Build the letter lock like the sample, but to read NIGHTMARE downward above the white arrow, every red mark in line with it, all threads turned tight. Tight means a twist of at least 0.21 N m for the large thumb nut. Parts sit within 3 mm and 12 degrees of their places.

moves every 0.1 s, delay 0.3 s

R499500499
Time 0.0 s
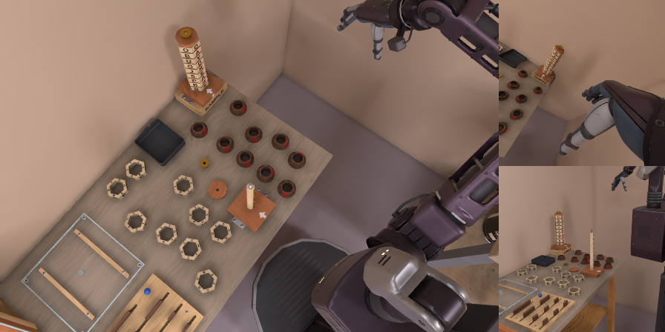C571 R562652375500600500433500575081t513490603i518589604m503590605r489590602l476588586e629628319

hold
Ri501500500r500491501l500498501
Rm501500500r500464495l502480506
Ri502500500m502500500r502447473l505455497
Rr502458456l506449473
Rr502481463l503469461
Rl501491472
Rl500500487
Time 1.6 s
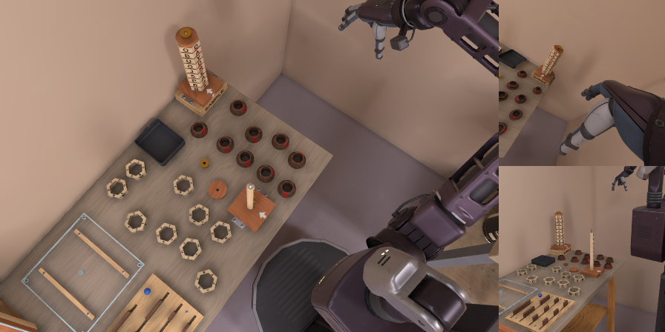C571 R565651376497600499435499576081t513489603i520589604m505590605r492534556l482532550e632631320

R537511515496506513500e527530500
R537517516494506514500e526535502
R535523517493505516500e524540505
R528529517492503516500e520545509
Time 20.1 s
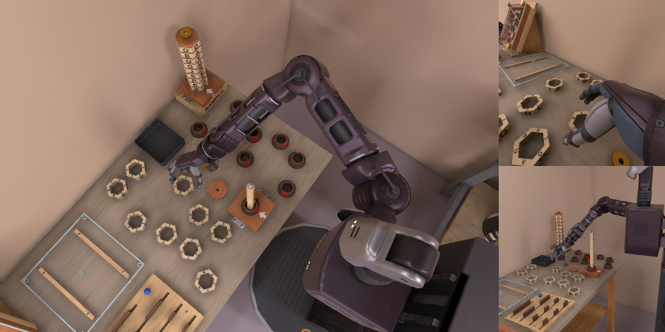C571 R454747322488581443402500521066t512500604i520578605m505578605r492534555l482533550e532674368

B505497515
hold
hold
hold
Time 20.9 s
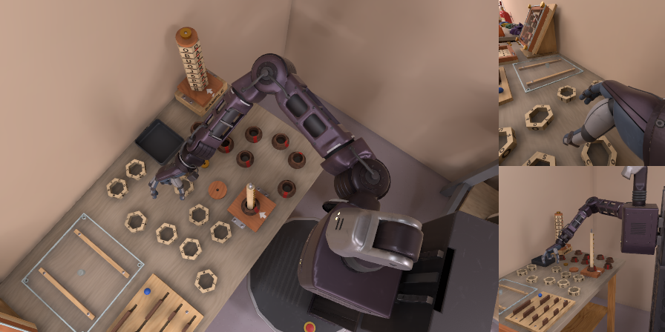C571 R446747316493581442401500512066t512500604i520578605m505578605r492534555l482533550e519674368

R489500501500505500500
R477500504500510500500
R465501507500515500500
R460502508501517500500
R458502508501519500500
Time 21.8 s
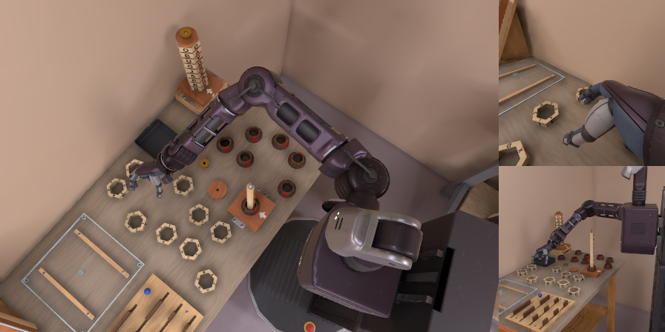C571 R426748320477582447409501541066t512500604i520578605m505578605r492534555l482533550e510680361

R462508507501517501500
R471513505501513500500
R481516503501509500500e489523478
R491512501e496519489
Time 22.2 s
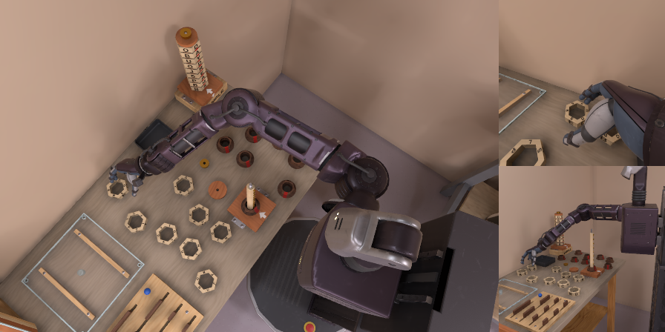C571 R409750324465582454421500561066t512500604i520578605m505578605r492534555l482533550e500684349

Re499510496
R500500499500501501500
R500499499
hold
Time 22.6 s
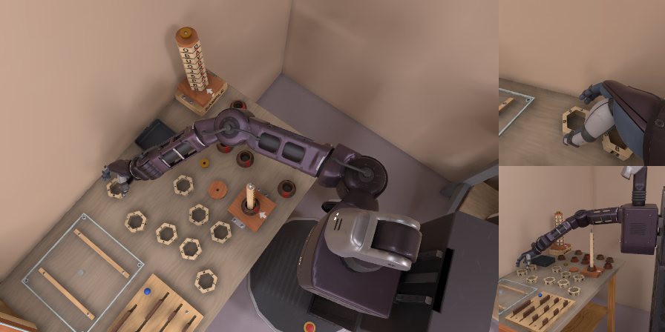C571 R404755325462582457426500567066t512500604i520578605m505578605r492534555l482533550e498691343

R500505499
R500515499e499516495
R500521499t500504500i500499500m500498500e500521493
R500518499t500509501i500496501m500496500r500500499l500500499e501518494
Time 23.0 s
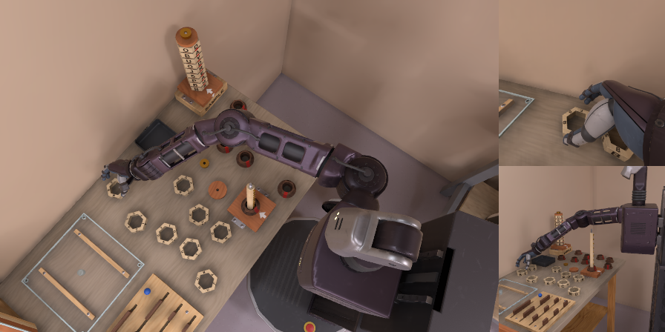C571 R403755326461582458426500568066t512500604i520578605m505578605r492534555l482533550e497691343

R500511499t500503500i500498500m500498500r501500500l501500500
Rt500499500r500500501
Rr500500501
hold
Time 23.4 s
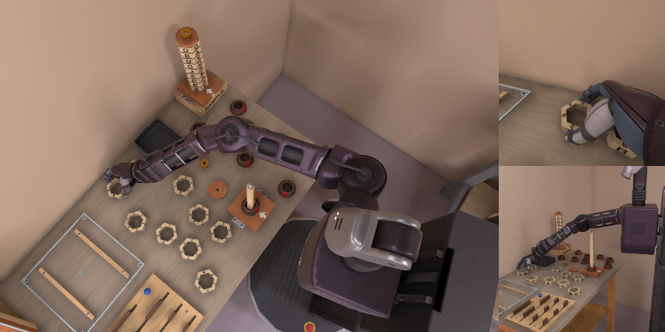C571 R403762326461582457426500568057t513506605i520576606m505576605r492534555l482533550e498698341

Rt500503500i500496500m500495500
hold
Ri500496500m500495500
Rt500499500i500501500m501500500
Rt500506500i500498500m500498500r500500499
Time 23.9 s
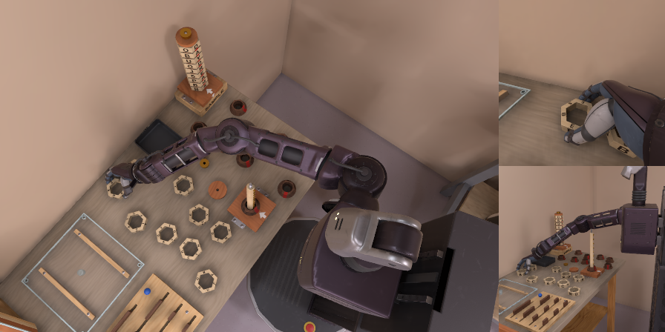C571 R403762326461582458426500568057t512504605i520574605m505574605r492534556l483533550e497698340

Rt501512500i499495500m500495499r500500497l500500498
Rt501516499i499492500m500492499
Rl500500498
R501491499t501515499i500492500m500491499r500500498l500500498
R502476498r500500498
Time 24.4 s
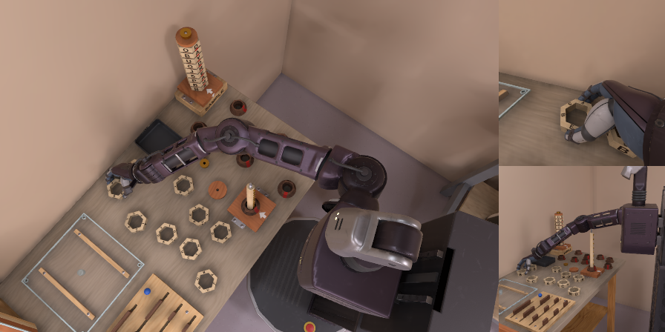C571 R403762326461582458426500568054t513506605i520572605m505572605r492534554l483533549e497698340

R507462494500499500500r500500498l500500498
R517455487500497500500r500500498l500500498
R526455480500495500500e513463527
R531457476500494500500t500515499r500500498l500501498
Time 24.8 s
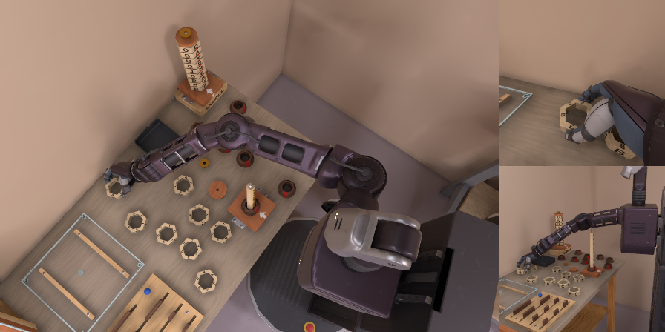C571 R404755325461582458426500567053t513506605i520572606m505572605r492534551l482533546e499693344

R533460474500494500500
R534462473500494499500
R534464472500494499500r500501499l500501499
R535463471500494499500e512472510
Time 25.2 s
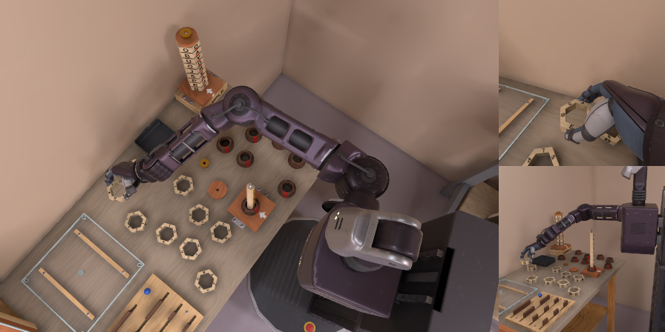C571 R415738317464582455422499562053t513506605i520572606m505572605r492534549l482534544e504680354

R536464471500494500500e512471508
R536464472500494500500t501515499r499501499e512473507
R536464472500493500500e511473504
R535464472500493499500e510473501
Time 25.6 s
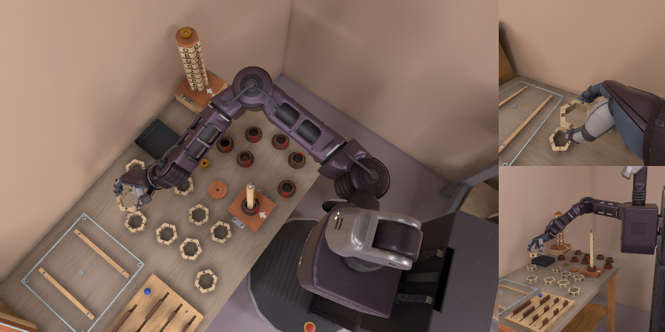C571 R428724306467582453418500557053t513506605i520572606m505572605r492534548l482535543e509670359

R535465471500493499500e510473500
R535465471500494499500e509473498
R535464471500494500500e509472496
R535464471500494500500e510471495
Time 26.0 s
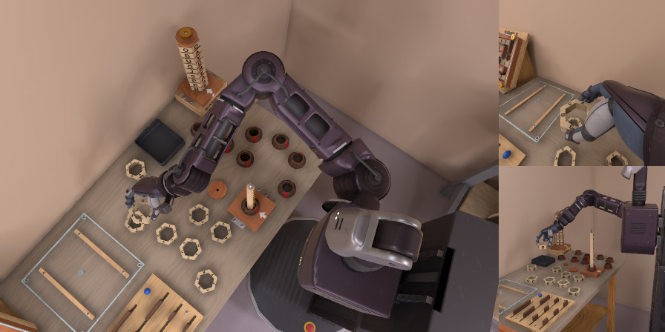C571 R442710296472582450413500549053t513506605i520572606m505572605r491535547l482535543e513660360

R533467472500494499500e509474493
R530470475500494499500e509476493
R525475479500495500500e508480494
R520480483500496500500e507483494
